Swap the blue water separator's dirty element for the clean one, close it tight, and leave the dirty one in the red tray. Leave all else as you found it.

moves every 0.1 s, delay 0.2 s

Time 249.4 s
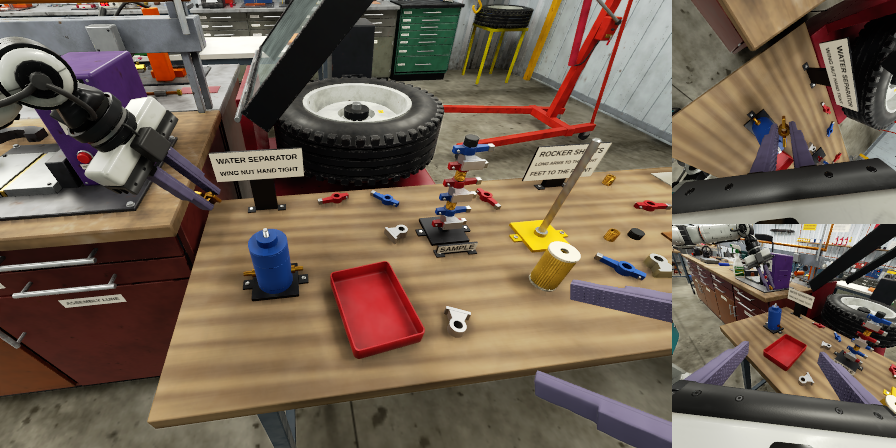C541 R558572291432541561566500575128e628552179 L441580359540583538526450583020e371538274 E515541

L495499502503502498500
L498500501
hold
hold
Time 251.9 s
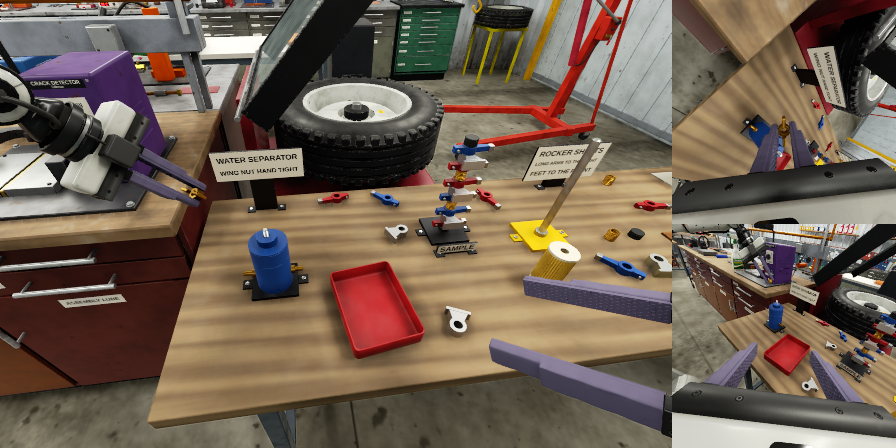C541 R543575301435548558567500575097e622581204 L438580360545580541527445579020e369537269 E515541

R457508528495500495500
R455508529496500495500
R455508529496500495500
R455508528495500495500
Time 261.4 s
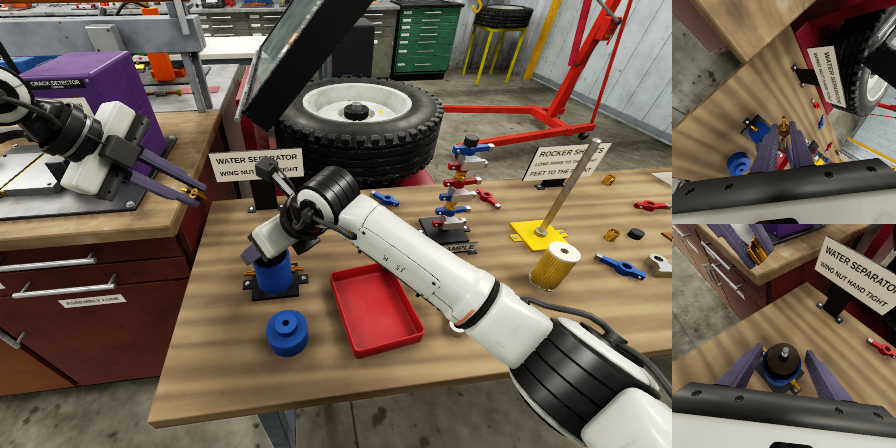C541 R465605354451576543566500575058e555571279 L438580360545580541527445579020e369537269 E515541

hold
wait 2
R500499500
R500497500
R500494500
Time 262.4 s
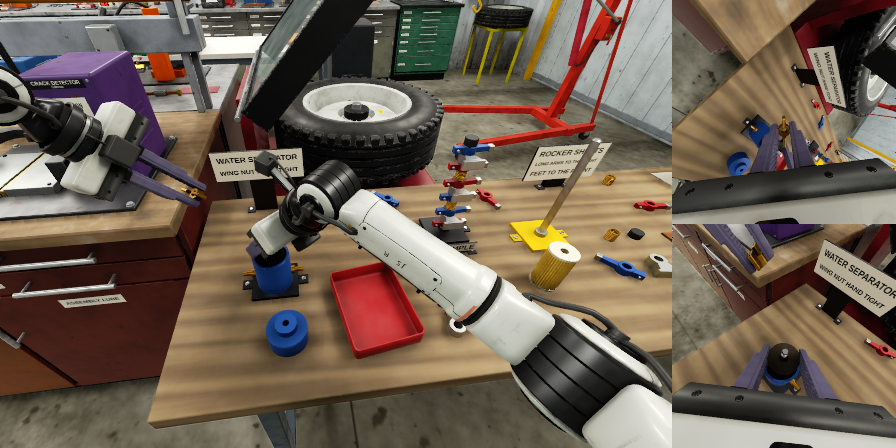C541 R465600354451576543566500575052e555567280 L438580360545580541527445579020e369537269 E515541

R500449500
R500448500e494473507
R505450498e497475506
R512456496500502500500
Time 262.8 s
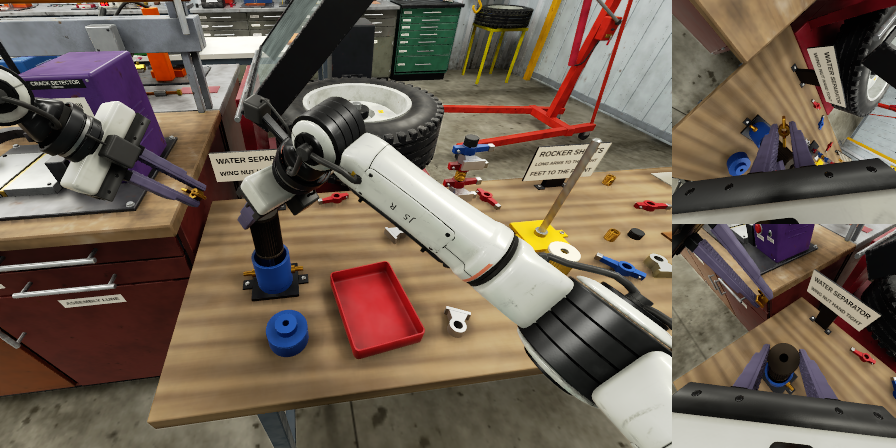C541 R465579354451576543566500575052e553555284 L438580360545580541527444579020e369537269 E515541

R526480492500505500500
R539505487500508500500
R546520486500510500500
R547524485500511500500e538530487
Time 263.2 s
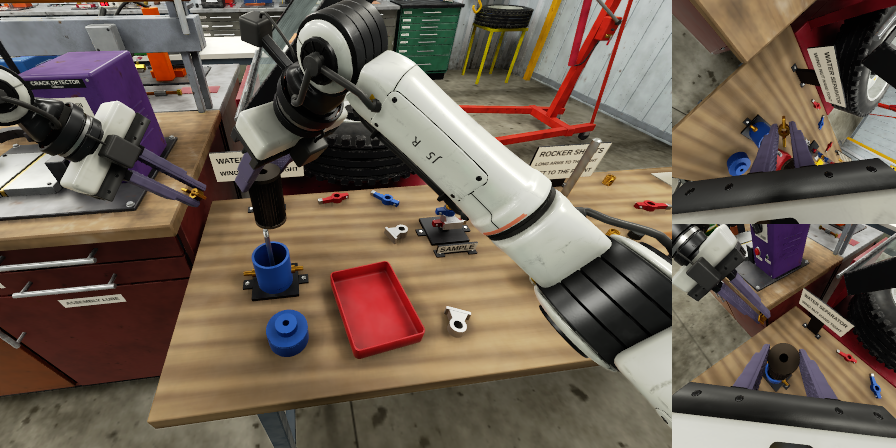C541 R474565351454576546570500571052e562553284 L438580360545579541527444579020e369537269 E515541

R546526485499511500500
R546525485499511500500
R546526485499511499500
R544528485499510499500
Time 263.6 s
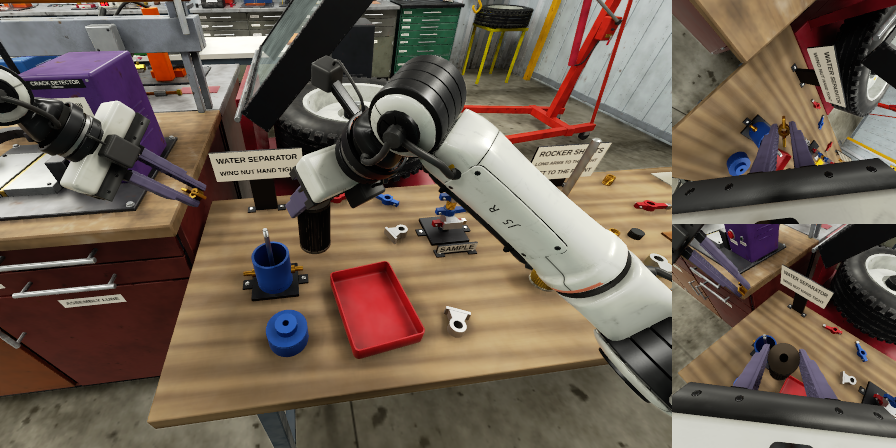C541 R494575345461575553581500559052e579565278 L438580360545579541527444579020e369537269 E515541

R539534487499509500500
R532540490500507500500
R521544493500504500500
R511545496
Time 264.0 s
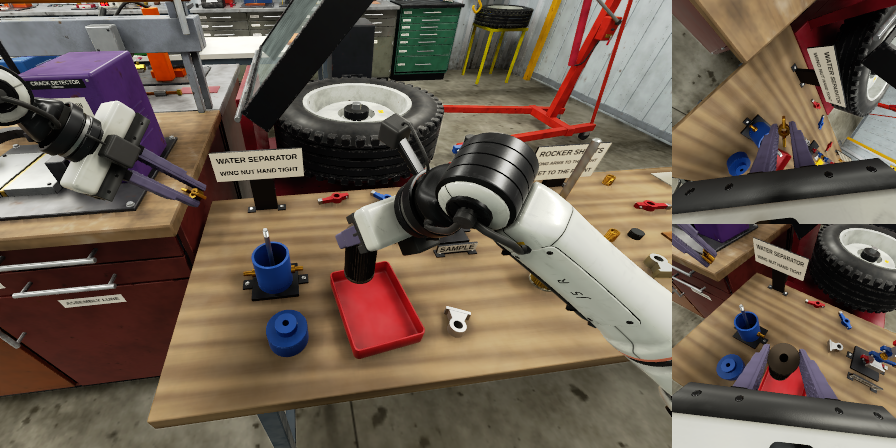C541 R512589339470576558589500546052e592575267 L438580360545580541527444579020e369537269 E515541

R504538498
R501528499500500499500
R500517500
R500508500
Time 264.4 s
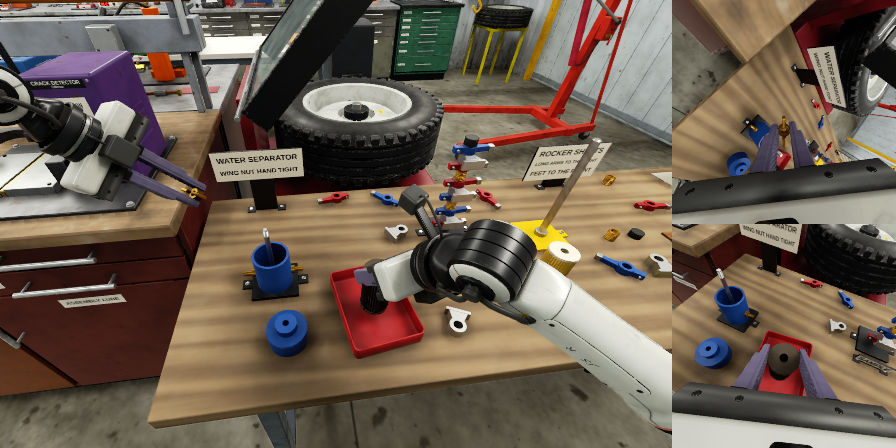C541 R517606337471576559590500544052e595583259 L438580360545580541527445579020e369537269 E515541

R500503500
hold
hold
R500502500500500500530
hold
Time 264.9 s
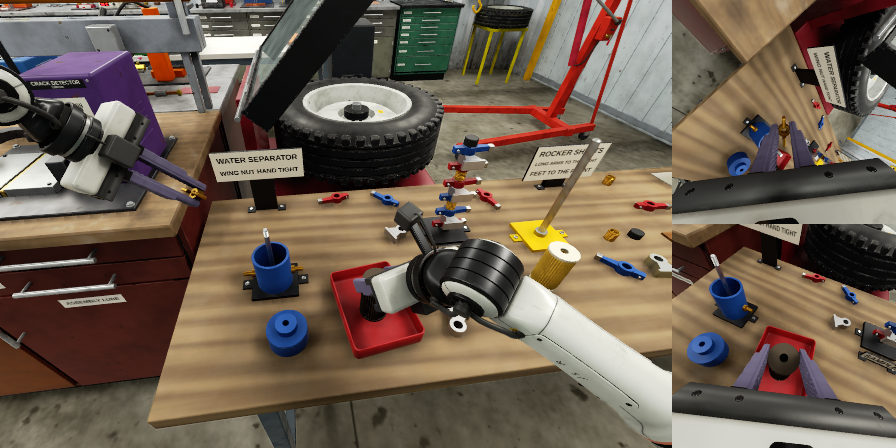C541 R517610337471576559590500544052e595584258 L438580360545580541527444579020e369537269 E515541

hold
R500500500
hold
hold
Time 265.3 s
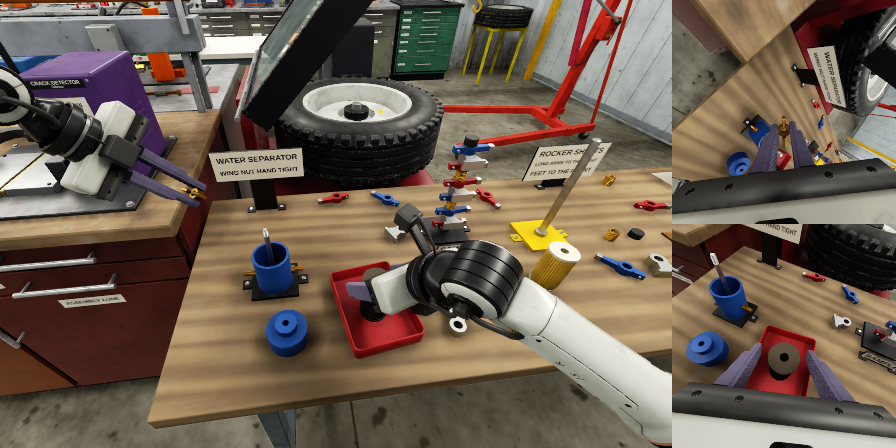C541 R517610337471576559590500544082e595584258 L438580360545580541527445579020e369537269 E515541

R501499499
R501497498
R503491493
R507482486
R514474481500501500500
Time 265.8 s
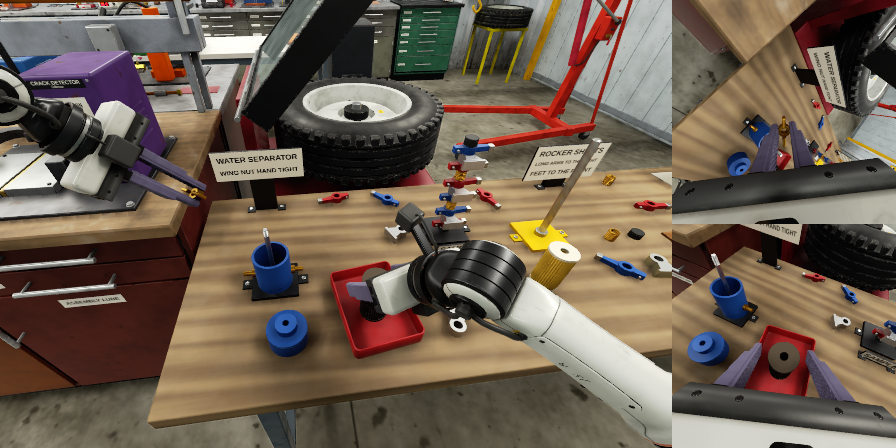C541 R518608336471576559590500544082e596583258 L438580360545580541527445579020e369537269 E515541

R523470480500502500500
R534476487500505500500
R546489500500509500500
R554498509500511500500
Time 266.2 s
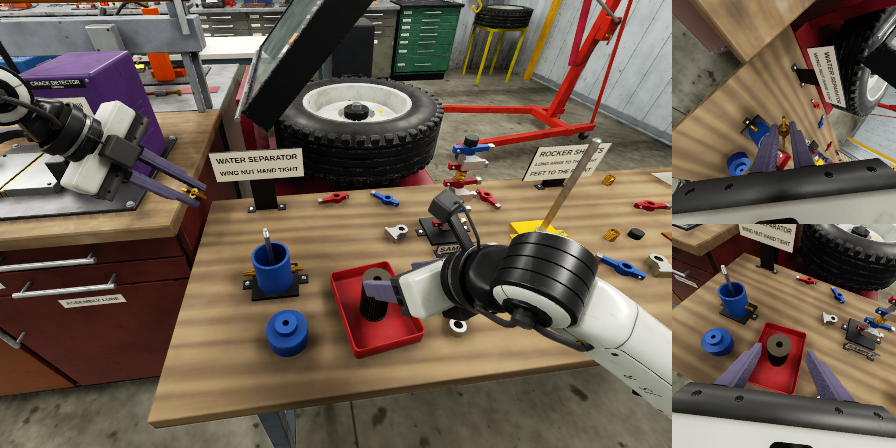C541 R528597328474575560592500540082e604579254 L438580360545579541527444579020e369537269 E515541

R556502512500512500500
R556502513500512500500
R555502513500512500500
R555502512501513500500
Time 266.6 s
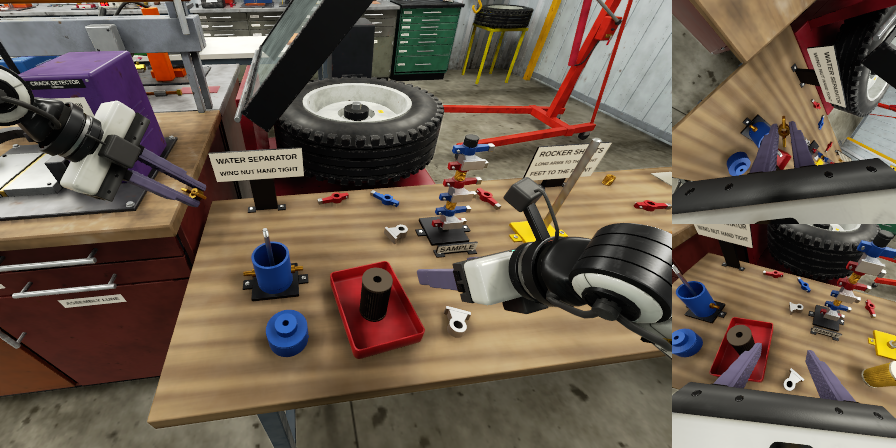C541 R552597333484575564597500524082e614576244 L438580360545580541527444579020e369537269 E515541

R556501512501513500500
R556501512501512500500
R556502512500512499500
R556502512500512499500
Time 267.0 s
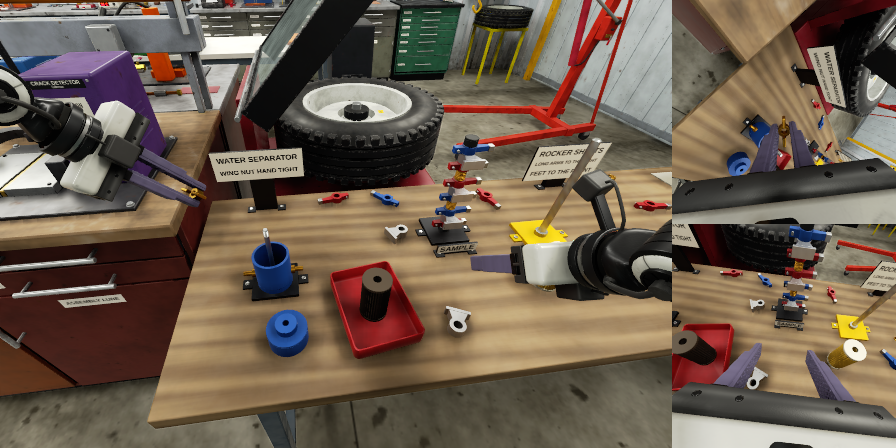C541 R580597339498575567600500502082e620573237 L438580360545580541527444579020e369537269 E515541

R555501512501512500500
R551501510501512500500
R542501508501510500500
R531500507501507499500
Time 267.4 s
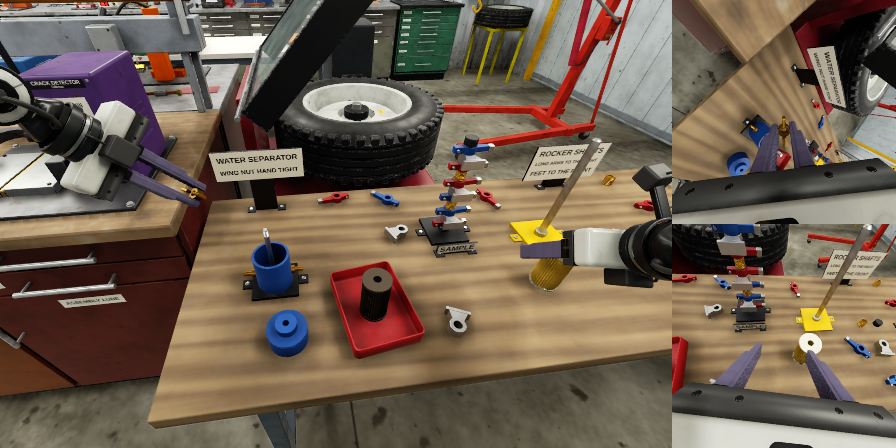C541 R603598344510574566599501485082e623571233 L438580360545580541527444579020e369537269 E515541

R517501503500504499500
R507500501
R502500501
R501500501
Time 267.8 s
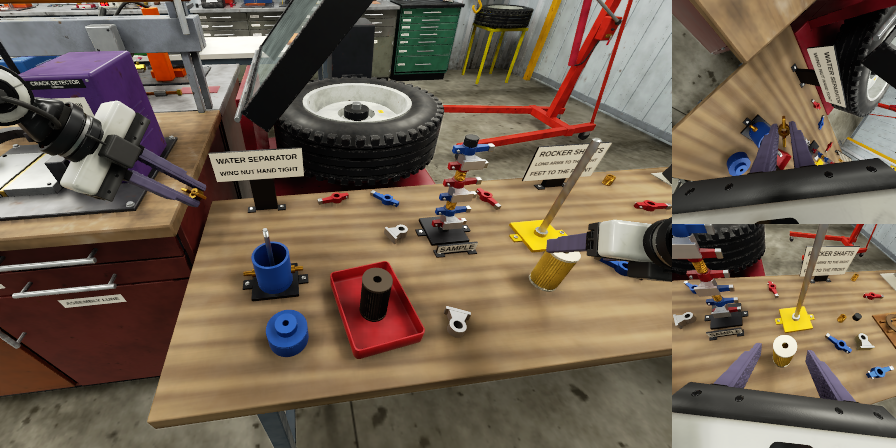C541 R610598346513574566598500480082e624570233 L438580360545580541527444579020e369537269 E515541

hold
hold
R500502501
R500506504
R502514511500501500500
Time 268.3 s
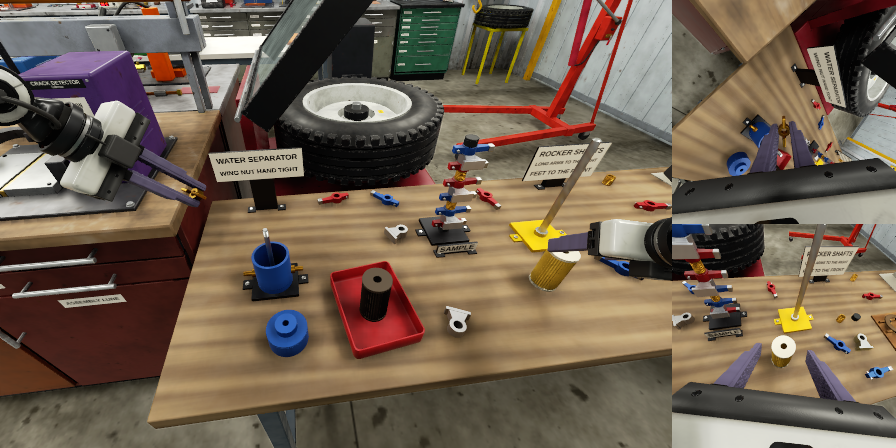C541 R611598346514574566598500480082e623570233 L438580360545580541527444579020e369537269 E515541

R504521517
R504522519
R503520516501500500500
R502513511
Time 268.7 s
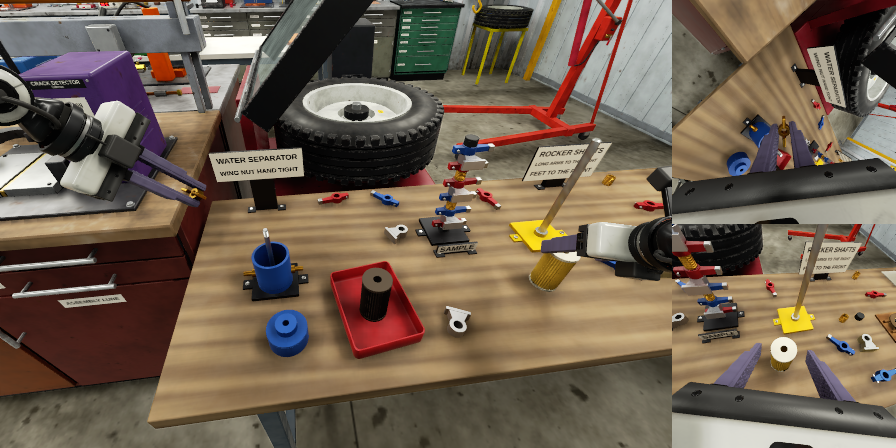C541 R612605351514574565598500479082e620573237 L438580360545580541527445579020e369537269 E515541

R501507505
R501501502
hold
hold
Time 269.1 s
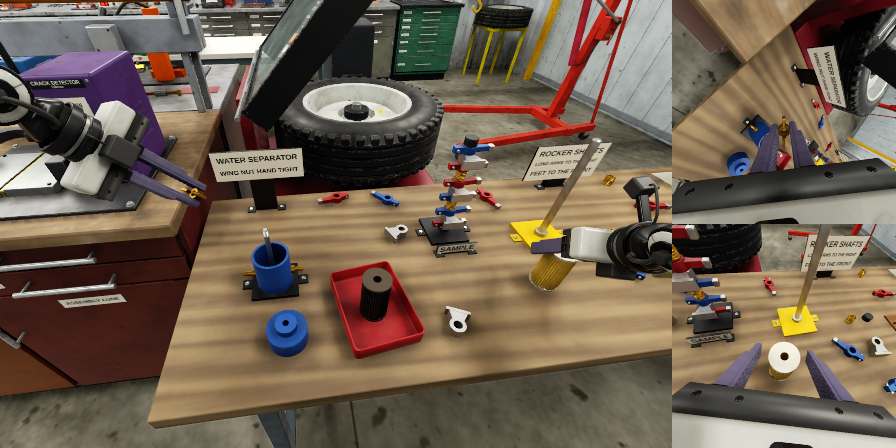C541 R612610356514574566598500479082e618575239 L438580360545580541527444579020e369537269 E515541

R500500500
R500500500500500500465
hold
hold
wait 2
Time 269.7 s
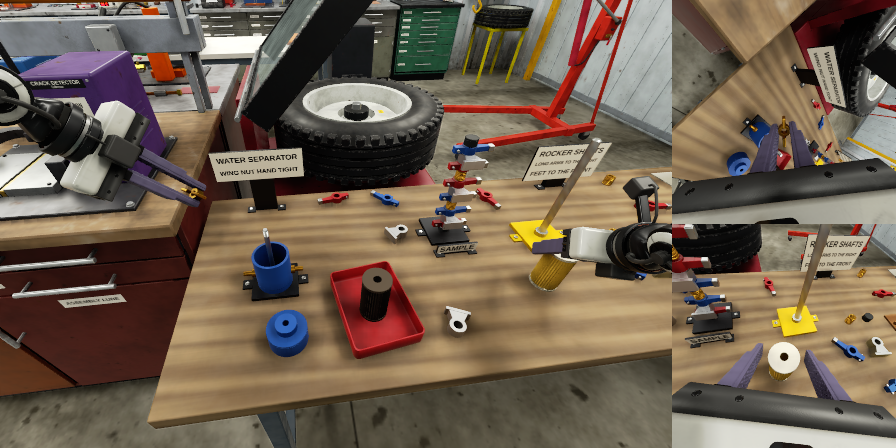C541 R612610356514574566598500479053e618575239 L438580360545580541527444579020e369537269 E515541

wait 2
R500498500
R500493500
R500482500
R500470500
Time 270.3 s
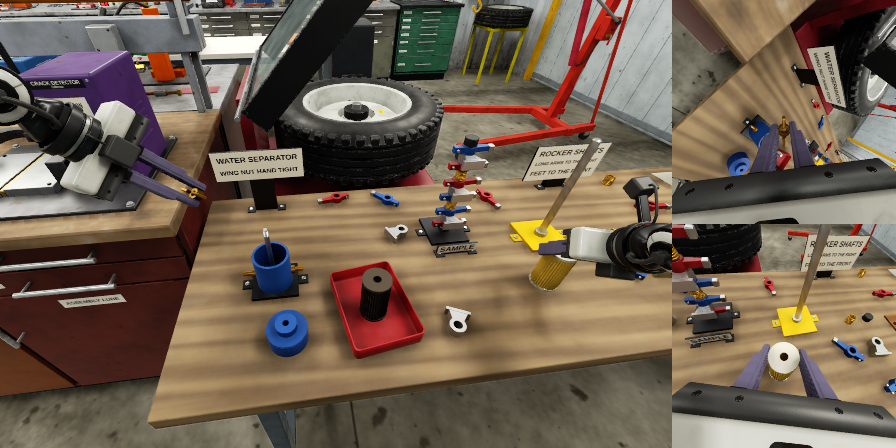C541 R612609356514574566598500479053e619574239 L438580360545580541527445579020e369537269 E515541

R501459500
R500452500
R499448500
R495448500
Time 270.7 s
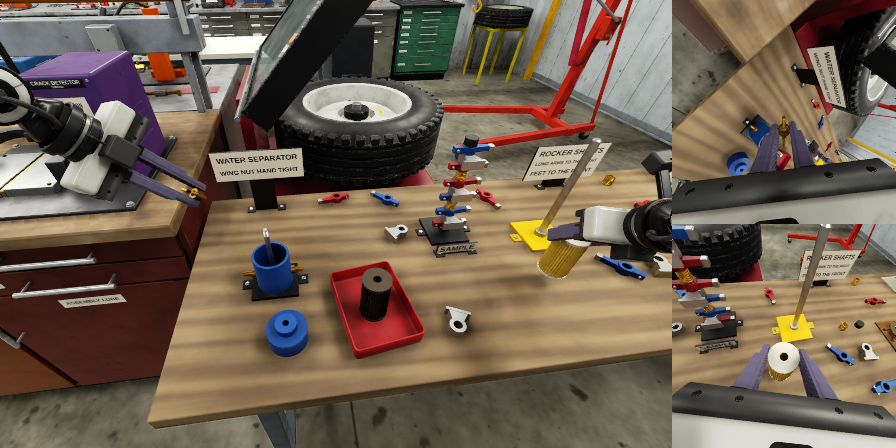C541 R612592356514574566598500479053e620568243 L438580360545580541527445579020e369537269 E515541

R483453500500498500500
R470461500500495500500
R457475501500492500500
R449488501500490500500
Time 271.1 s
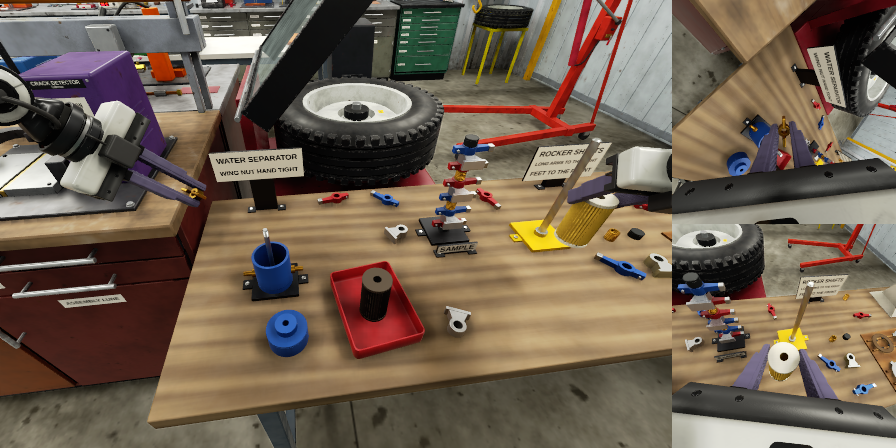C541 R607573356512574566598500481053e619560250 L438580360545580541527445579020e369537269 E515541

R446496500500489500500
R445497500500488500500
R445497501500488500500
R445497501500488501500
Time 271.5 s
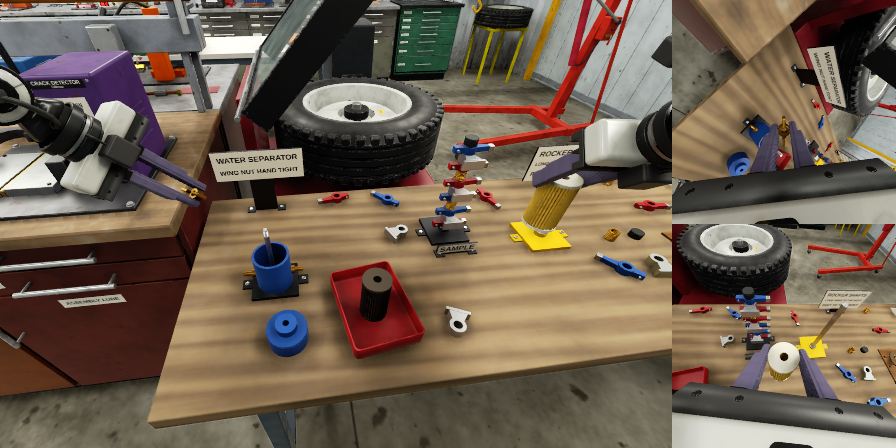C541 R582568356501574568600500499053e614560257 L438580360545580541527445579020e369537269 E515541

R444498500500488501500
R444498499500488500500e479502519
R445497499500488500500e477501519
R446497500500488500500
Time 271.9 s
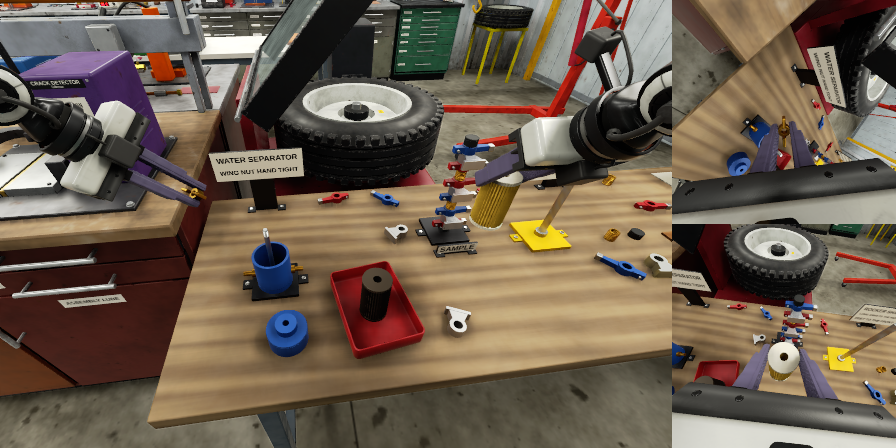C541 R560567356490574567599500515053e606560265 L438580360545580541527445579020e369537269 E515541

R445497500500488501500
R445498499500488501500
R446498499500488500500
R445497499500488500500
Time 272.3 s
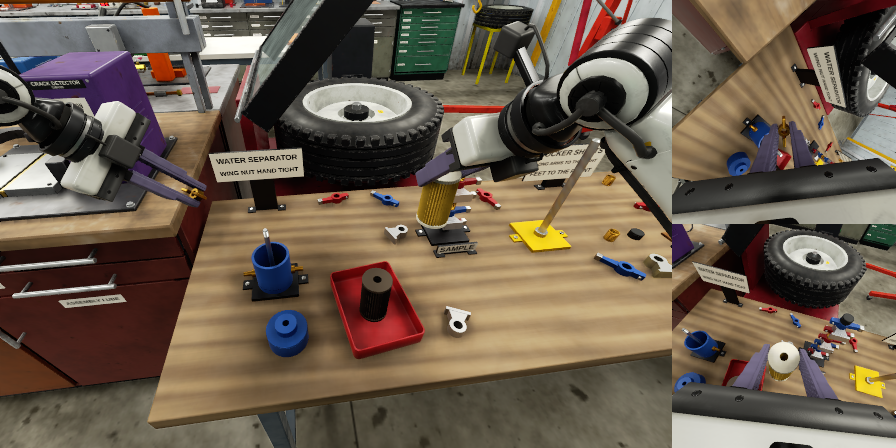C541 R535566355478574564594500533053e595559273 L438580360545580541527445579020e369537269 E515541

R445496499500488500500
R446497499500489500500
R446497499501489501500
R445498499501488501500e466496511
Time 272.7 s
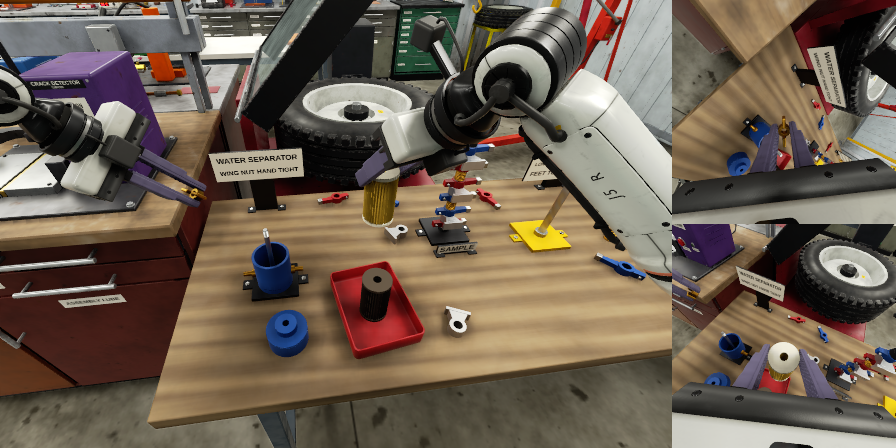C541 R508564355466574557586500551053e582555280 L438580360545580541527445579020e369537269 E515541

R445497499500488501500e464494510
R446497498500488500500e465491508
R447497498501489500500e465490506
R450500499501489500500e465491504
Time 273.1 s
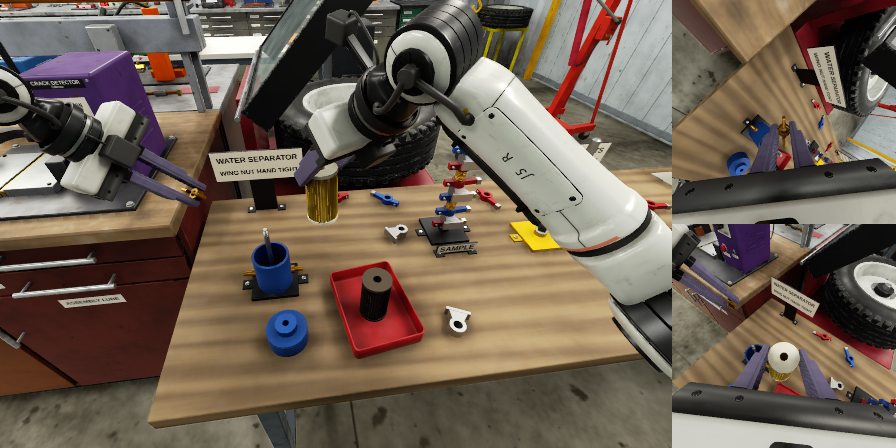C541 R486563354457574551577501564053e566552284 L438580360545580541527445579020e369537269 E515541

R462509499500492501500
R477517500500496501500
R490515500
R498509500
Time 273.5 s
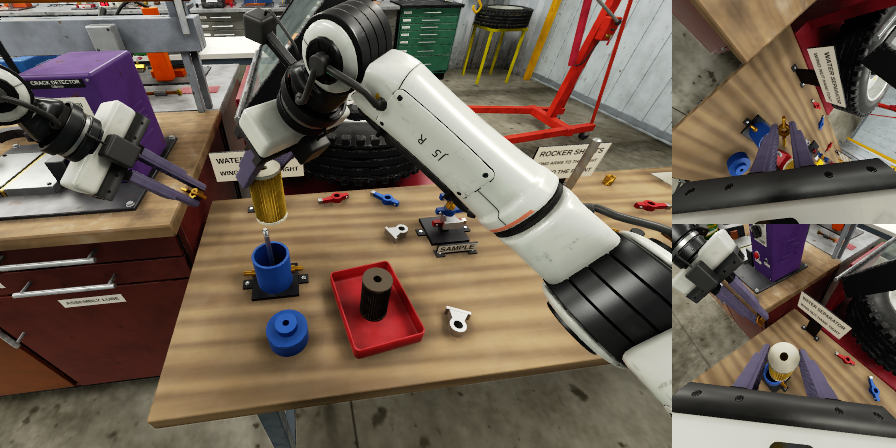C541 R467566354450574545567500574053e555550285 L438580360545580541527445579020e369537269 E515541

hold
hold
hold
R500502500
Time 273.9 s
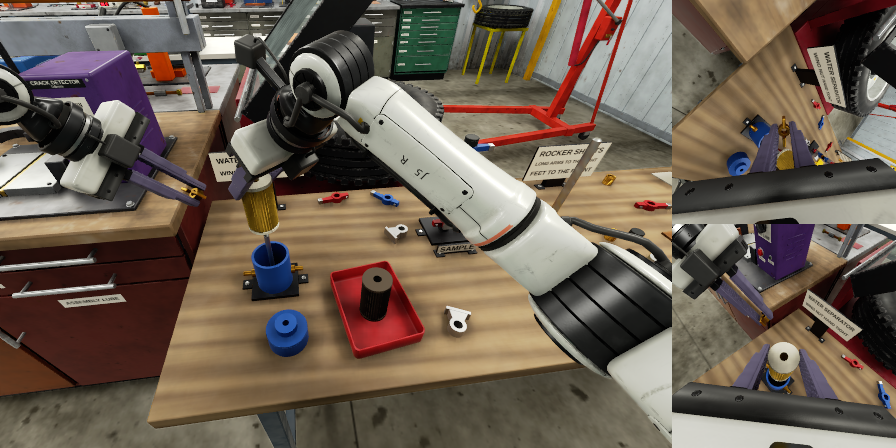C541 R465569354450574544566500575053e555552285 L438579360545580541527444579020e369537269 E515541

R500504499
R500507499501500500500
R500510500
R501513500
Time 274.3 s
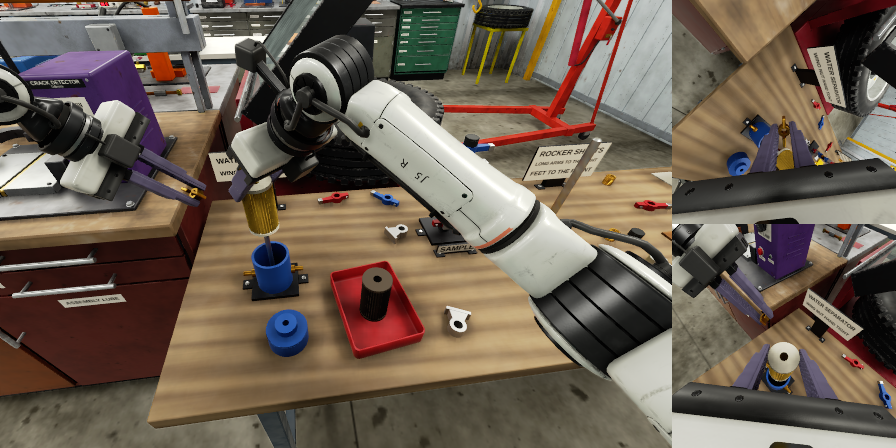C541 R465571353450574545566500575053e555553284 L438579360545580541527444579020e369537269 E515541

R500516500
R500523500
R500530500
R500535500
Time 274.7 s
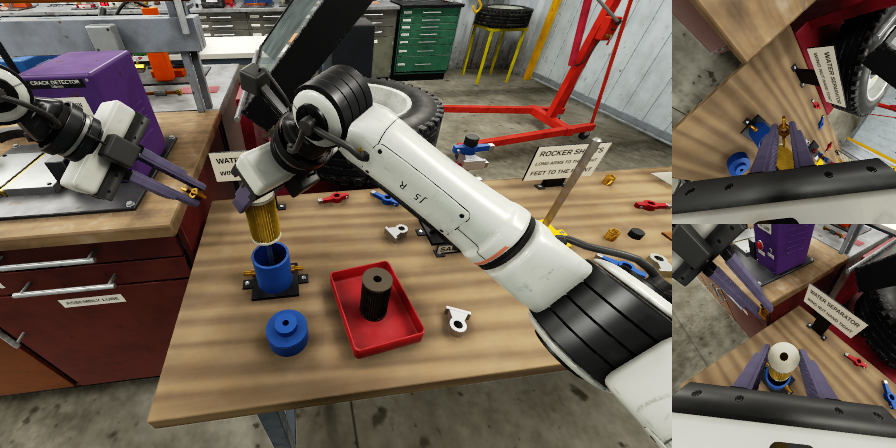C541 R465579354450574545566500575053e556558283 L438579360545580541527444579020e369537269 E515541

R500539500
R500538500
R500536500
R500529499
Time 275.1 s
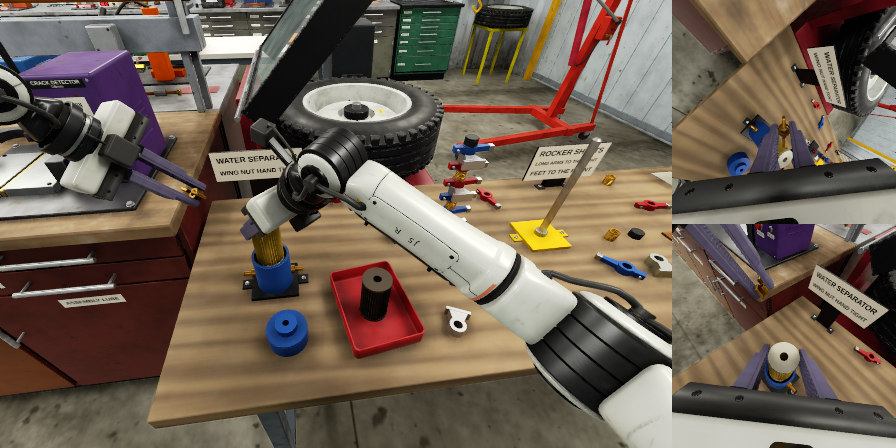C541 R465595354450574545567500575053e558566281 L438579360545580541527445579020e369537269 E515541

R501520500
R501511500
R500506500
R500502500
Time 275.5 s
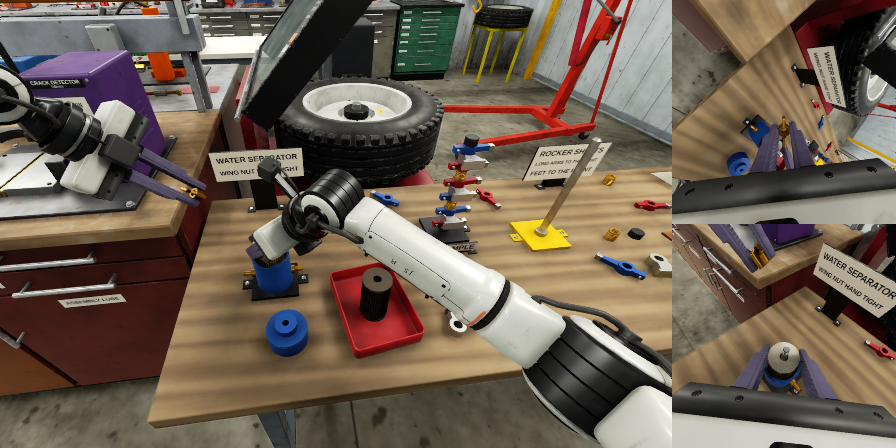C541 R465605353449574545566500575053e558570279 L438579360545580541527444579020e369537269 E515541

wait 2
R500502500499500499540
R500502500499500499540e497503498 L500500500
R500502500500500500540e498504498
R500502500500500500540
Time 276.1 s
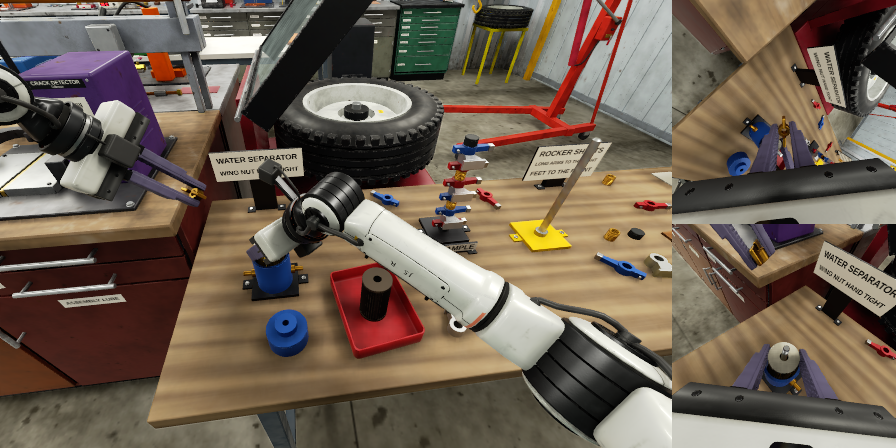C541 R465605354450574545566500575053e557570279 L438579360545580541527444579020e369537269 E515541

R500501500500500500534
hold
hold
hold
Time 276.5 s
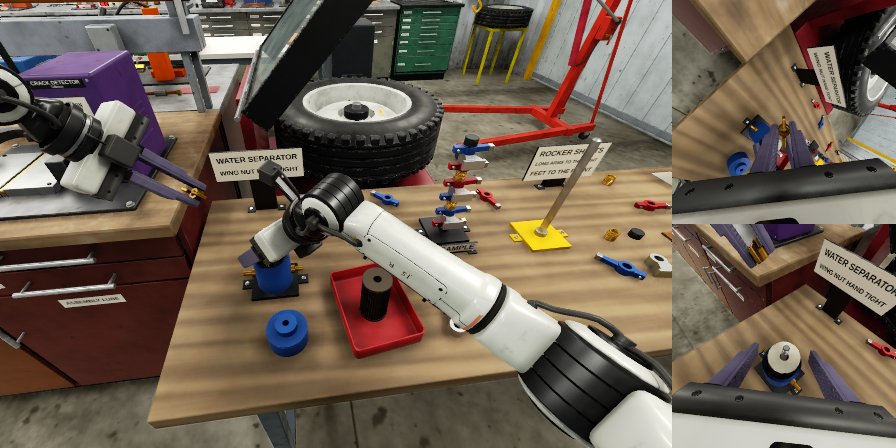C541 R465606354450574545566500575093e557571278 L438580360545580541527445579020e369537269 E515541

hold
hold
R501499499
R502497498
R506491495
